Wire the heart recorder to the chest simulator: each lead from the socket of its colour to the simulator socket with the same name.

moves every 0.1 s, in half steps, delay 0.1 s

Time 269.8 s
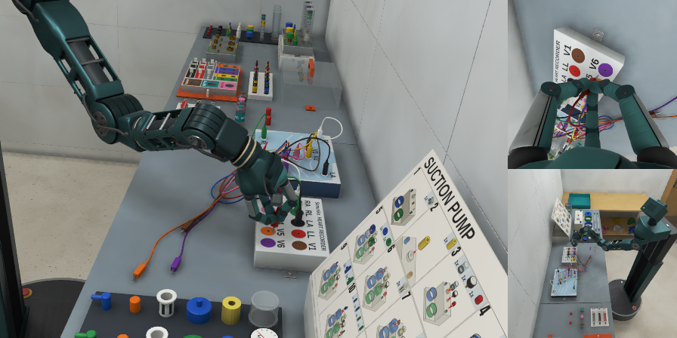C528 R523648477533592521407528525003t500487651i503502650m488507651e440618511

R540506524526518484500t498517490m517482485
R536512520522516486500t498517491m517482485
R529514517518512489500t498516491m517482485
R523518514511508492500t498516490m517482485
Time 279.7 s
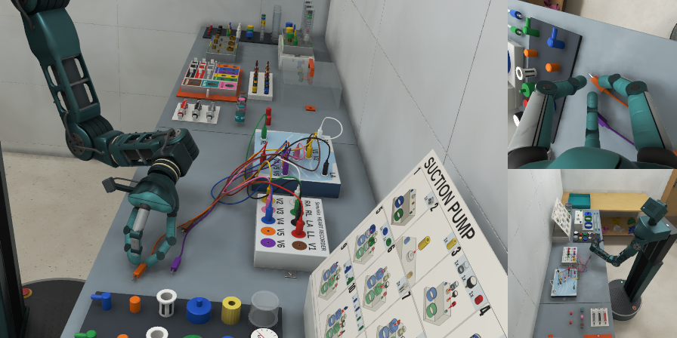C528 R459666460484581444521558578022t500481652i517510652m484509652e417645540

hold
R500508500504502497500
R500516500506506497500
R500520500
R500520500t500503500i498499500m502499500
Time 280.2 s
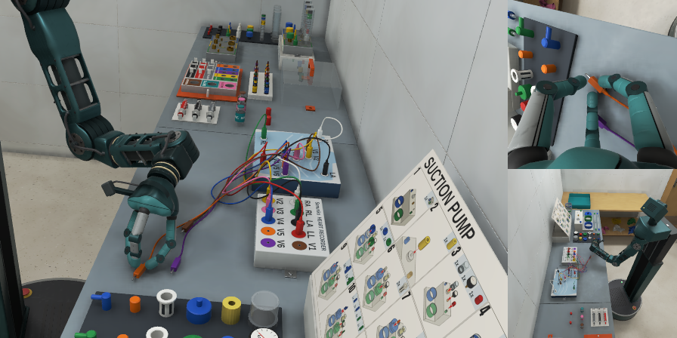C528 R459669460484583446524556579022t500481652i517510652m484509652e417644539

R500518500t500505500i496498500m504498500
R500514500t500505500m504498500
R500512500502500500500t500505500i496498500m504498500
Rt500505500i501501500m499501500
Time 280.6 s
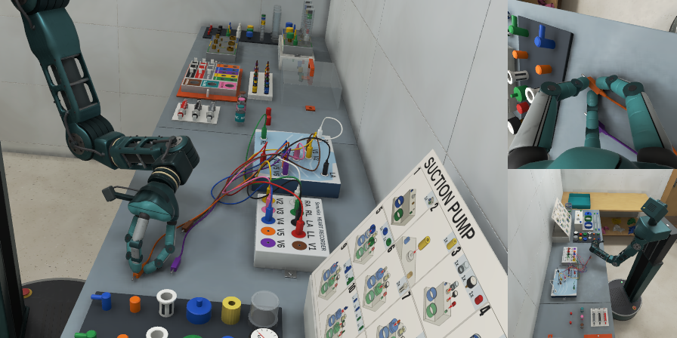C528 R459671460484582446524557579013t500486652i513507652m487507652e417644539

R500512500t500505500
Rt500505500
Rt500504497i495497498m505497498
Rt500505496i493496497m507496497
R500506500
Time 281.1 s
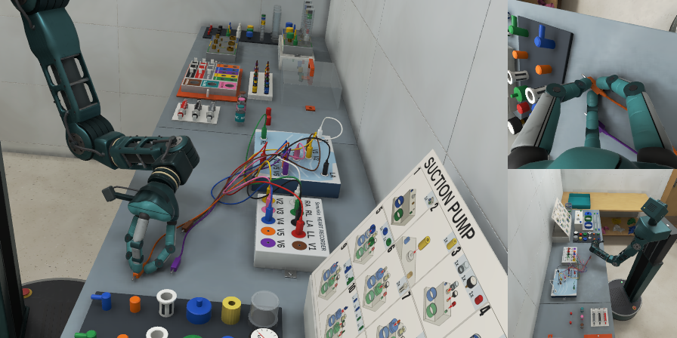C528 R459671460484583446524556579011t500489653i513508651m487508652e417644539

R498498502t500505498
R498488500m507496497
R500476500i492495496m508495496
R500468500t500502499i490495495m510495495
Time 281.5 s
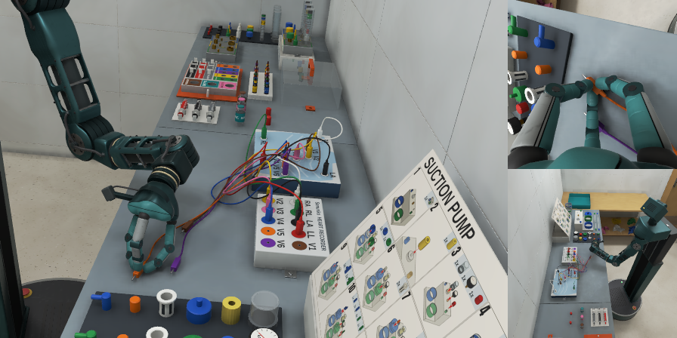C528 R459670460484583447524556579007t500493651i512507651m488507652e417644539

R500470502t500503498i489494494m511494494
R500480500i488494494m512494493
Rt500503498i487493493m513493493
Rt500503499i486493492m514493492
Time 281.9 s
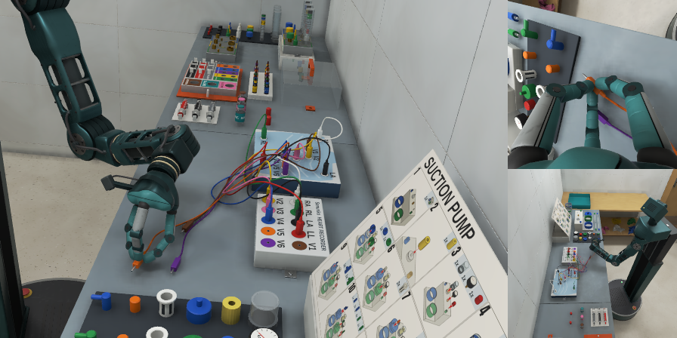C528 R459665461484583447524556580006t500494650i512507651m488507651e418644539

Rt500504499i485492491m516492491
R502498500i483492490m517492490
R507490503502500498500t500504498i482492489m518491489
R515480506507502495500t500504497i481491488m519491488
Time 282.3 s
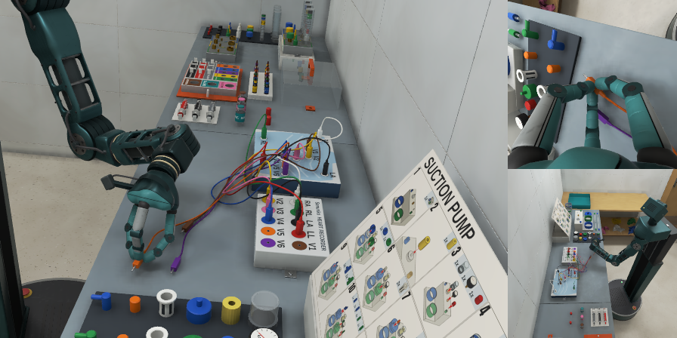C528 R459665460484583447524556580004t500495650i512507651m489507651e418644539

R524474508513506492500t500505497i480491487m520491487
R530474511518510487500i479490486m521490486
R539474514524512484500t500505497i478490486m522490485
R545472515527512481500t500506497i477490485m524490485
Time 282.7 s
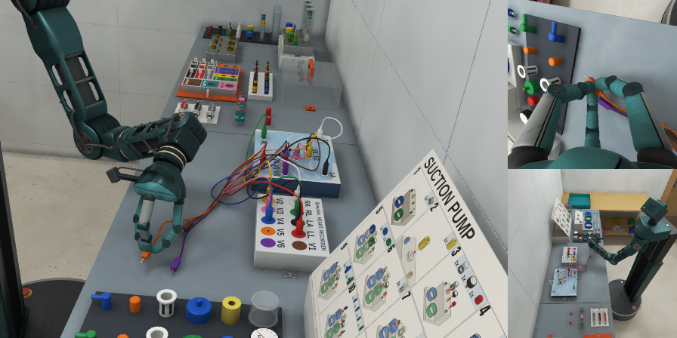C528 R464660462488588454531547583004t500496649i512507651m489506651e424641535

R549472516529514479500i476489484m525489484
R552474518531514479500t500507496i475489482m526489482
R552478518531514481500i473489482m527489482
R552480518529514481500t500508495i472488480m528488480
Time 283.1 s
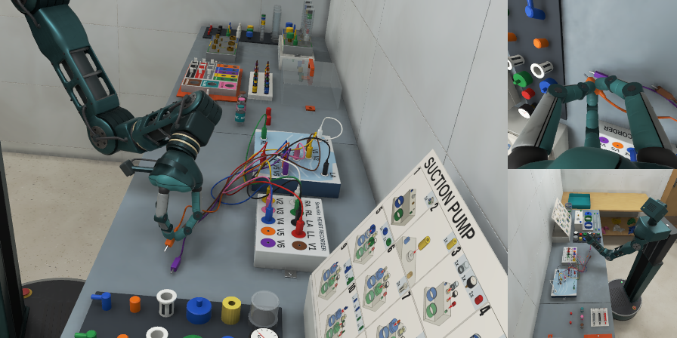C528 R474655467498597475544524586003t500497649i511507651m489506651e434633528

R552482518529514479500t500507496i472488480m528489480
R552484518529512479500i472489481m528489480
R556486519528504475500t500506497i472489481m528489480
R558486523526498471500i472489481m528489480
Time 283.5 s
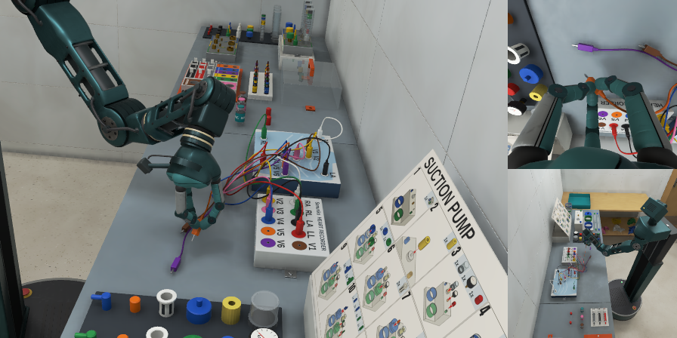C528 R486651471511599496554498584002t500497649i511507651m489506651e441624521

R556490521528498473500t500505497i472490481m528489480
R552492518531500477500i472490480m529490479
R547494515531504481500i472490480m529490479
R543498515532510485500t500504498i472490480m529490480
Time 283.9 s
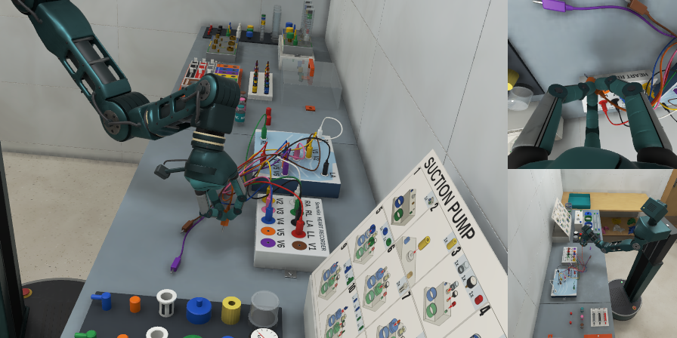C528 R499649476529594516551471581002t500497649i511507651m489506651e444618516

R541500516533516489500i472490481m528490480
R539500514529522491500i472490480m528490480
R537502516525526492500t500503498i472490480m529490480
R537506516523526490500i471490480m529490479
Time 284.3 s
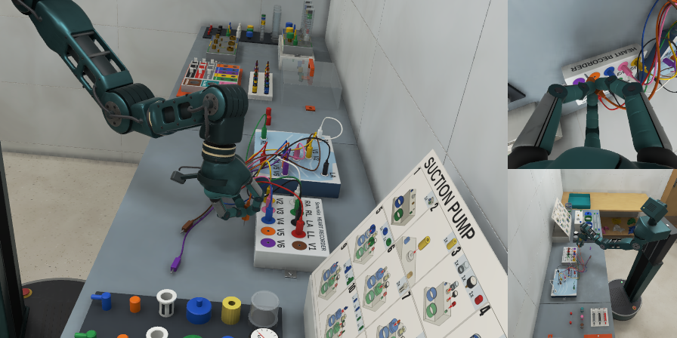C528 R508648480540586533556449565002t500497649i511507651m489506651e446611511

R537510516520518489500t500503499i471490480m529491480
R533514513516512487500t500502499i471491480m529491479
R526518512511506492500i471491480m529491479
R520520509506502497500t500502499i471491480m529491479
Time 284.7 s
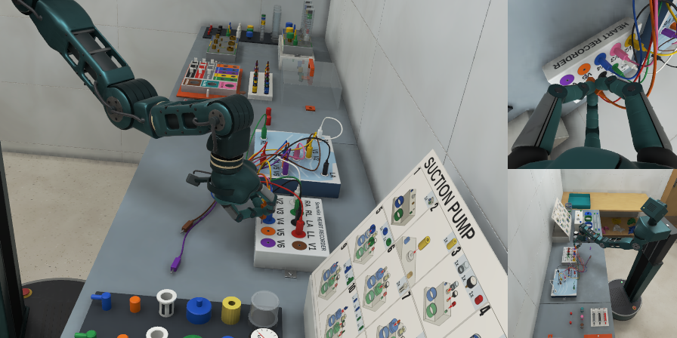C528 R516650483551577539559436548003t500497649i511507651m489506651e447609510

R511512506i471491479m529491479
Ri471491479m529491479
Ri471491479m530491479
Ri471491480m530491479
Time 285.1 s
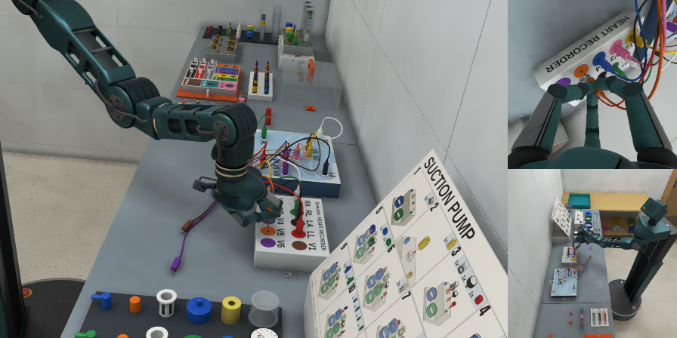C528 R519653484553575540559434546003t500497649i511507651m489506651e448608510

R500502500500500498500i470491480m530491479
R500506498501502496500i470491479m530491478
R500510498503502493500i470491479m530491478
R500510498i470491479m530491478
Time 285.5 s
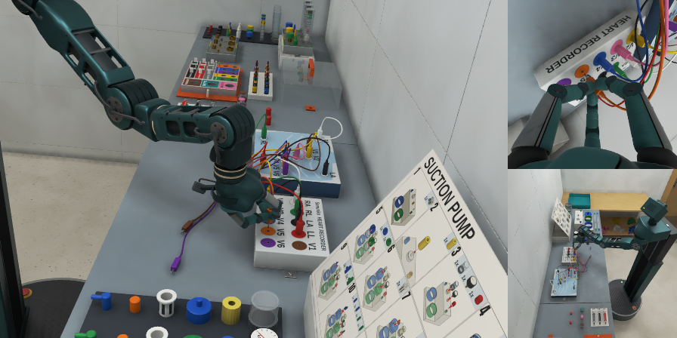C528 R519654484555573540558432545003t500497649i511506651m489506651e447609510

R500508498i470491479m530492478
R500508500t500501500i470491479m530492478
R500508500i470492479m530492479
R500510500i470492479m530492479
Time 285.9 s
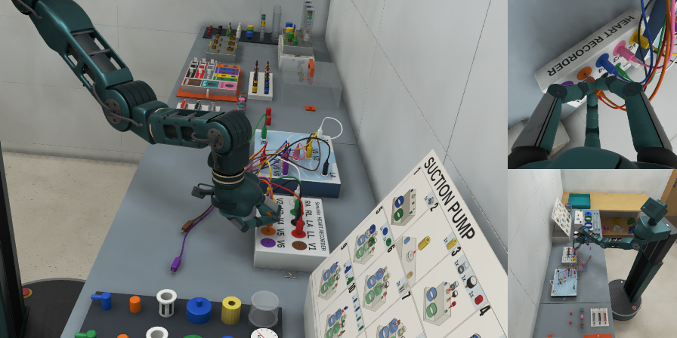C528 R519655484556572541557431545003t500496649i511506651m489506651e446610510

R500508500i470492479m530492479
R500506500i470492479m530492479
R500506500i470492479m530492479
Ri470492479m530492479
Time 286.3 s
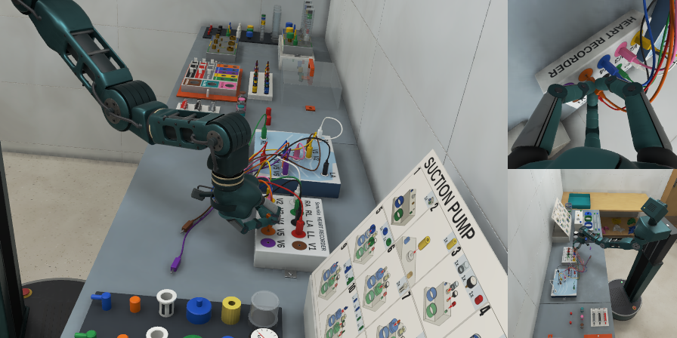C528 R519656484556572541557431545003t500497649i511507650m489506651e446610510

Ri470492479m530492479
Ri470492479m530492479
R500510502i470492479m530492479
R502514502i470492479m530492479
R502518502i470492479m530492479
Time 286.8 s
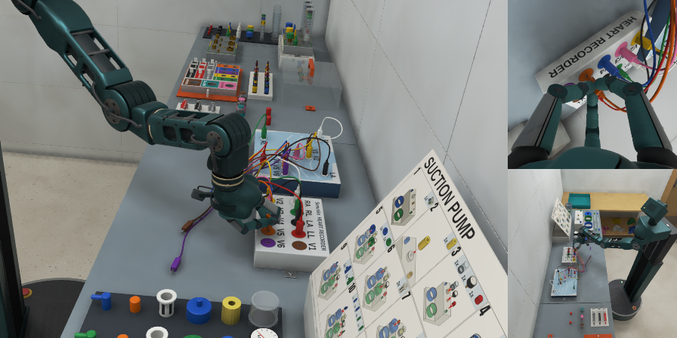C528 R519656484556572541557431545003t500497649i511506650m489506651e446610510

R502516502i470492479m530492479
R503520504i470492479m530492479
R503524504i470492480m530492479
R503526504i470492480m530492479
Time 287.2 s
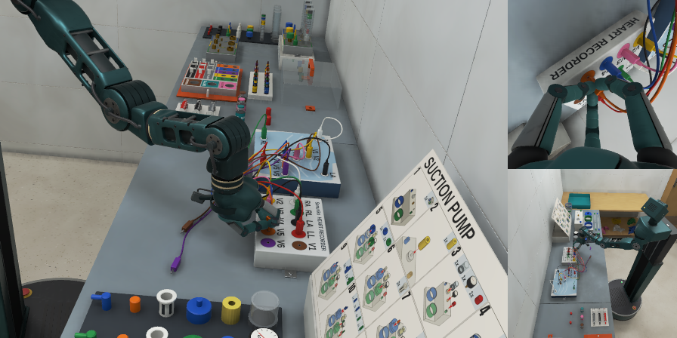C528 R519658484556572540556431545003t500497649i511506650m489506651e446610510

R503530504i470492480m530492479
Ri470492479m530492479
Rt500512492i477487485m523487484
hold
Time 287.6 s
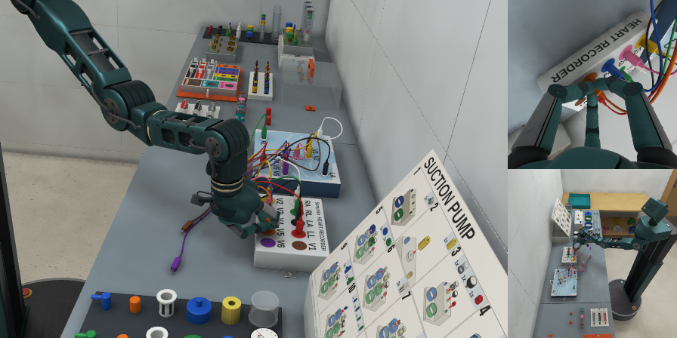C528 R519659484557572541556430545003t500497649i511507650m489506650e446610510

hold
R503516504
R502510502t500508495i482489489m518490489
R500504502t500502499i493496497m507496497
R500500500t500499500i501500500m499500500
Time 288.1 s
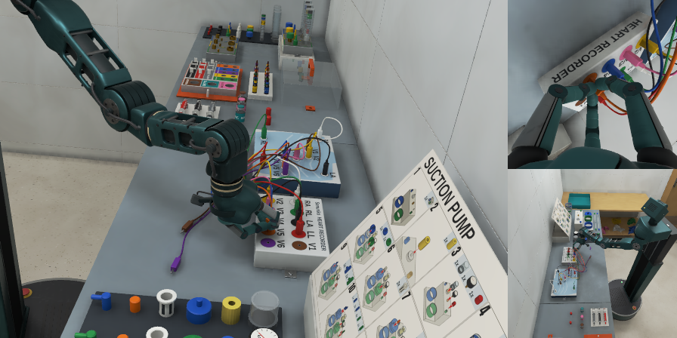C528 R519659484556572541556431545002t500499648i512507651m489506651e446610510

Rt500498500
Rt500497500i501501499m499501499
R500500500t500497500i501501499m499501499
R500498500t500496501i502501500m498501500
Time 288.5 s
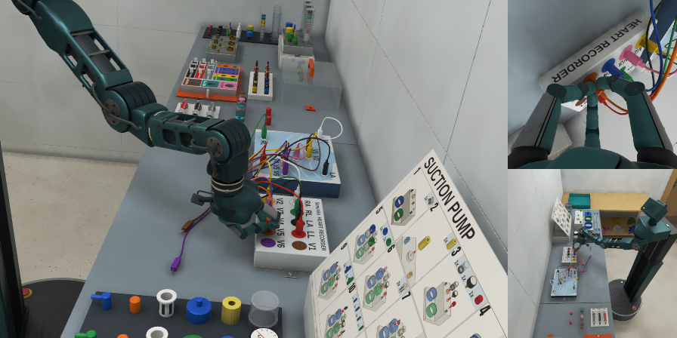C528 R519659484556572541557431545006t500497647i514508651m487507651e446610510

R498496498i502501500m498501500
R493492495t500496501i502501500m498501500
R487490492498500502500t500492503i502501501m499501501
R482486489493498505500t500490503i500500501
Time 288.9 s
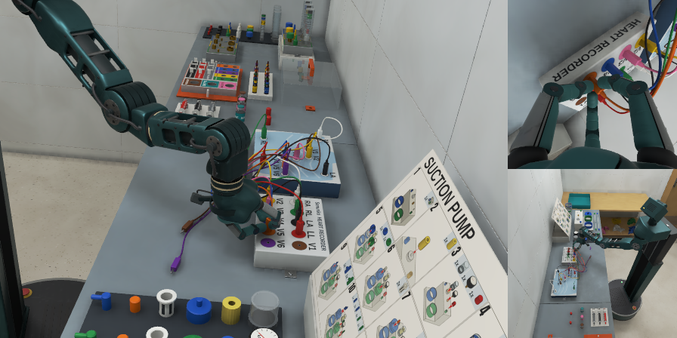C528 R518658483556573541557431545012t500493648i516509651m485509651e446610510

R478486489487494508500i500500501m499501501
R476488490482490511500t500495502i500500501
R472490488476486516500
R469492487473486519500t500498501
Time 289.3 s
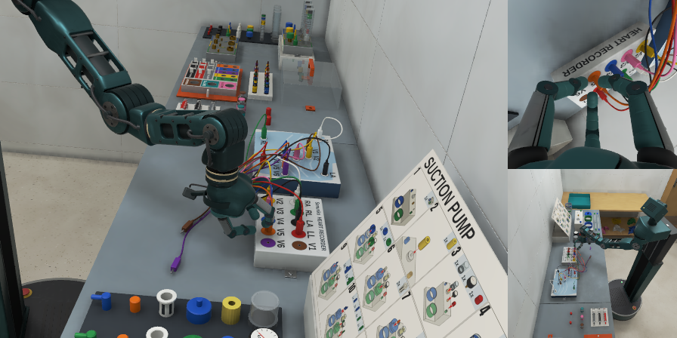C528 R513656481550579536559439553020t500483652i517510652m484509652e445612511

R468494489471486519500
R468496491469484519500
R468498489469484519500
R468500489471486519500
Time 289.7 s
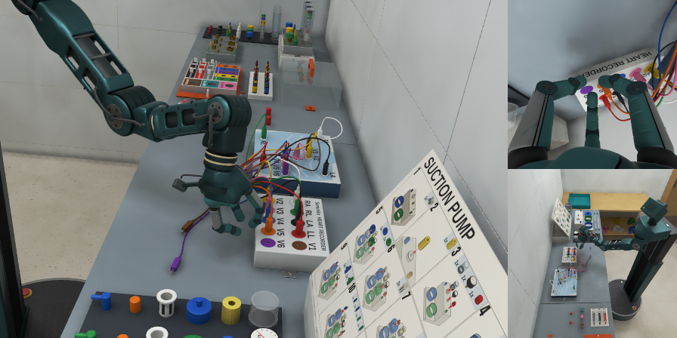C528 R506655478535591522559460570022t500481653i517510652m484509652e446615515

R466502491471486521500
R468504491469486521500
R468504491469486519500
R468506491471484519500
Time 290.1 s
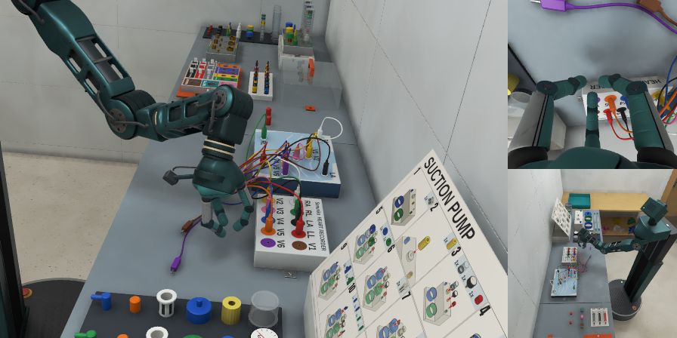C528 R499655475519598504555486582022t500481653i517510652m484509652e445620521

R468508491471484519500
R468508491469486519500
R466510491469486519500
R468512493471486519500
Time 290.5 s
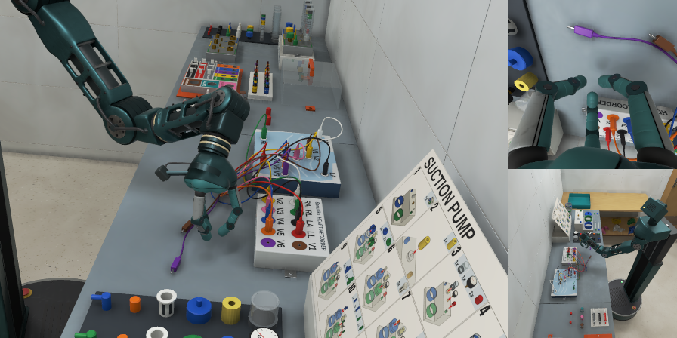C528 R491656472506598483545512588022t500481653i517510652m484509652e442626527

R466514493471486519500
R468516493469484519500
R466520491469484519500
R468522491473486519500
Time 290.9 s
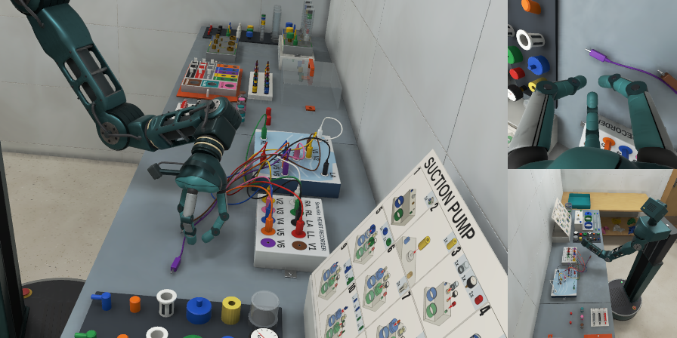C528 R484659470496592462532537587022t500481653i517510652m484509652e436634534

R472522492476488516500
R477524494480490513500
R481526495487494508500
R487524496494498503500
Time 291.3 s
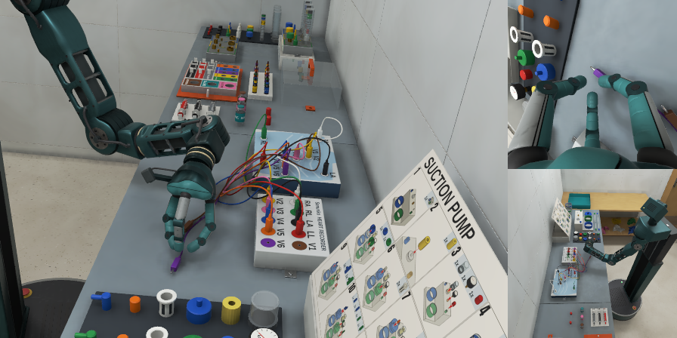C528 R478663468489583445518556581022t500481653i517510652m484509652e428640540

R491516497
hold
hold
hold
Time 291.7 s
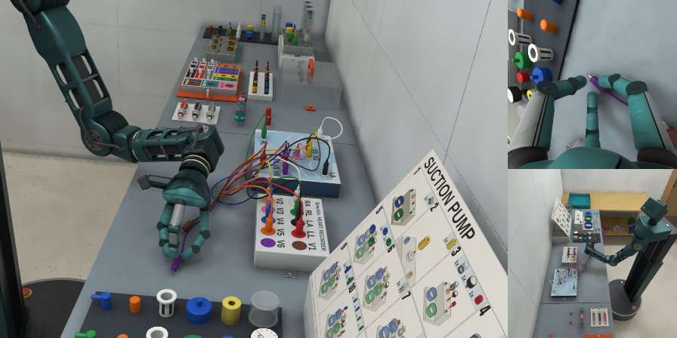C528 R476667467488581443517558580022t500481653i517510652m484509652e426641540

R500506500504498499500
R500514500506496499500
R500520500504496499500
R500520500t500503500i498499500m501499501
R500516500t500505500i496498500m503498501
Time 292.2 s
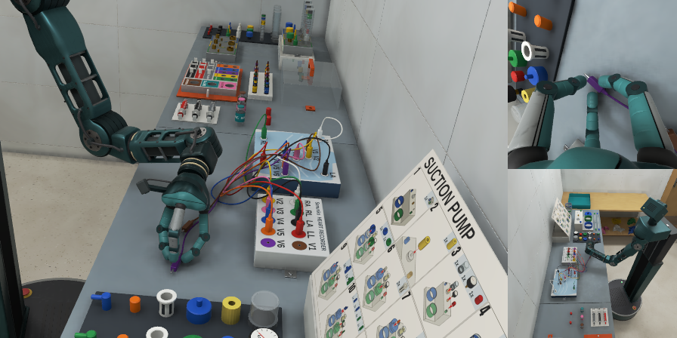C528 R476669467490583445515556582022t500481653i517510652m484509652e425641540

R500512500t500505500i496498500m504498500
R500512500t500505500i496498500m504498500
R500510500502500502500t500505500i501501501m499500501
R500512500t500505500
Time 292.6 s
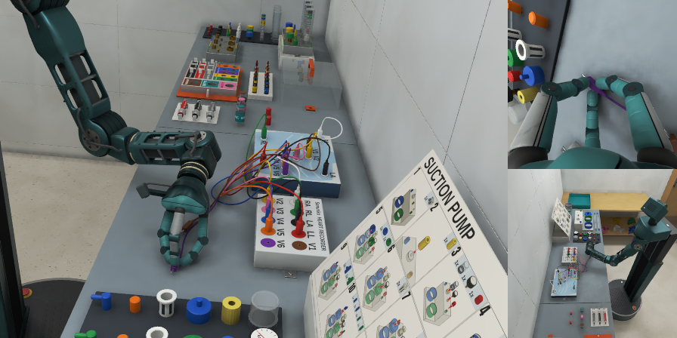C528 R476671467490583445515556581012t500487653i513507652m487507652e425642540

Rt500505500m499501500
Rt500504498i495497498m505497498
Rt500506497i493496497m507496497
R498508500t500506496
R498500500
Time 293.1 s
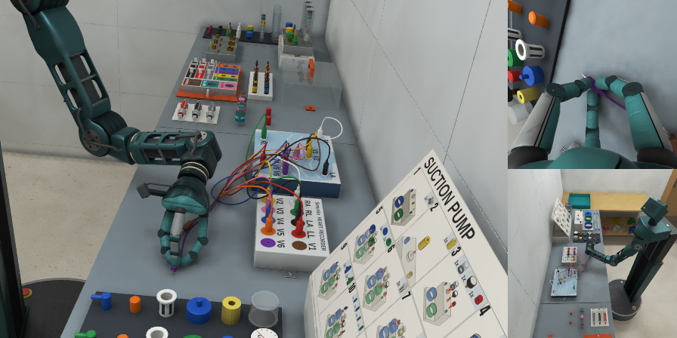C528 R476671467490583445515556581009t500489653i512507652m488507652e425641540

R500488500t500505497
R500476500i493496496m508495496
R500468500i491495495m509495495
R498470500i490494494m511494494
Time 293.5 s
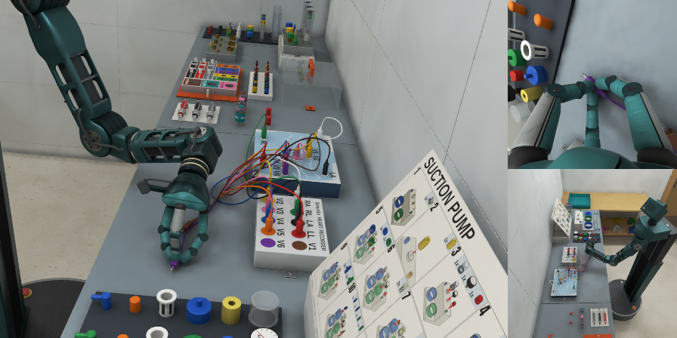C528 R476668467490583445515555582006t500494650i512507652m488507652e425641540

R500480500t500502499i489494494m512494493
Rt500503499i487494493m513493493
Ri486493492m514493492
Rt500504498i485493491m515493491
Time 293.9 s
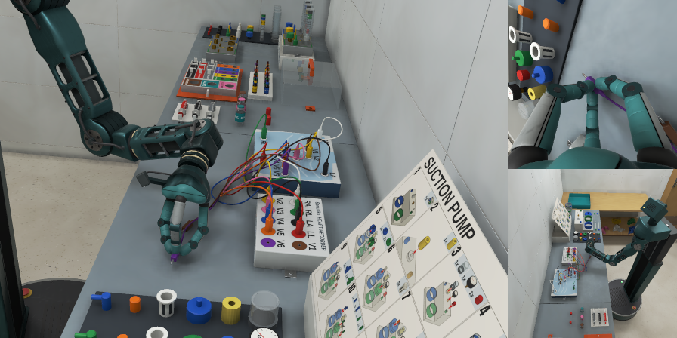C528 R476665467490583446515555582005t500495650i512507652m488507652e426641540

R500498500i484492490m516492490
R504490501502502498500t500504498i483492490m517492490
R511482502505504495500t500505498i482491489m519491489
R516476501511508492500t500505497i481491488m520491488
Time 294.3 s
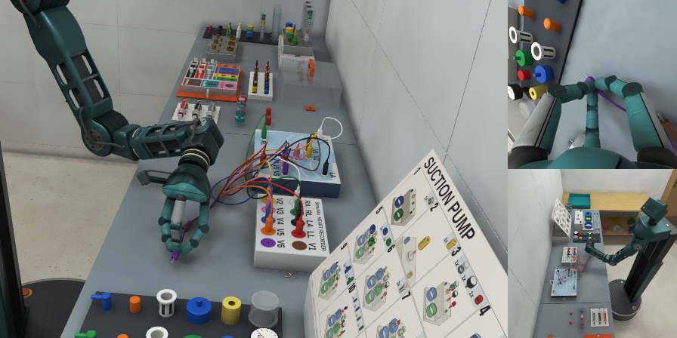C528 R476663467490584446516554582004t500495650i512507651m489507652e426641540

R520476501516512487500t500505497i479490487m521490487
R525476502520516485500t500506497i478490486m522490486
R529474501523520482500i477490485m523490485
R531474503525520480500t500506497i476489484m524489484
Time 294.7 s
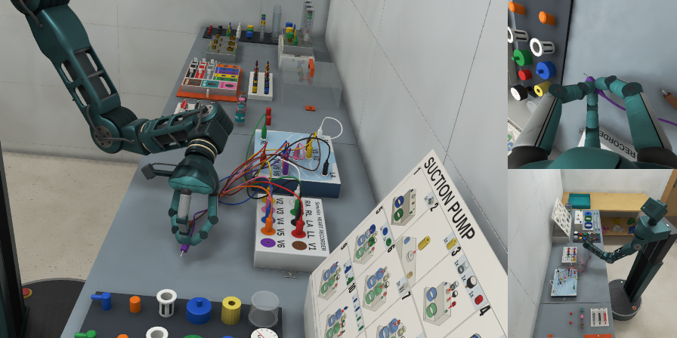C528 R481658468494590458529542586003t500496649i512507651m489506652e433636536

R531476503525520478500t500507496i475489483m525489483
R531480503525520480500i474489482m526489482
R531482503525520480500t500508495i473488481m527488480
R531482503525520480500i472488480m528488479
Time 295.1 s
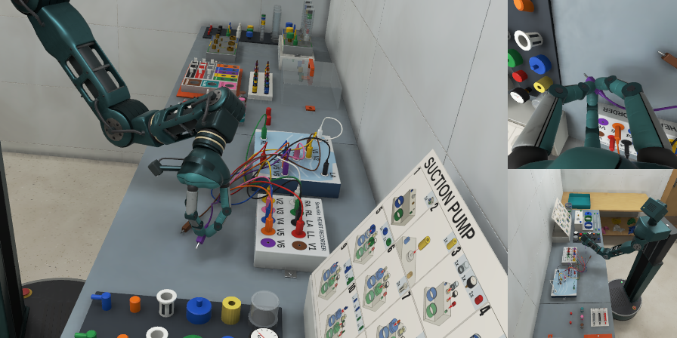C528 R488654469503597475547520586003t500497649i511507651m489506651e440628529

R531484503525518480500i471488479m529488479
R531486503525518480500i472488480m529488479
R529488503525520480500t500507496i472489480m528489480
R531488503525518478500i472489480m528489480
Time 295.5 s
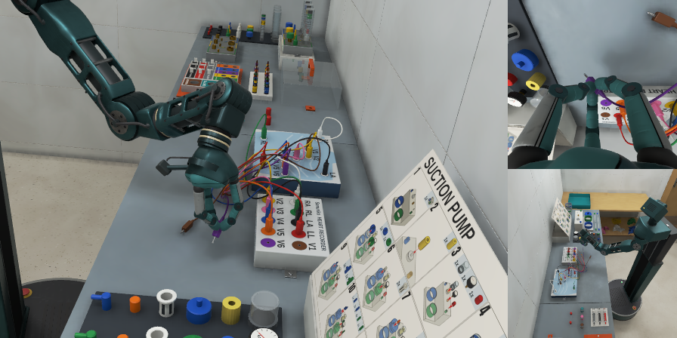C528 R495651471516598492560497580002t500497649i511507651m489506651e445621522

R531488503525516478500t500506497i471489480m529489480
R533490505524514476500i471489480m529489479
R533492503526512475500i471489480m529489479
R531496503527512477500t500505497i471489480m529490479
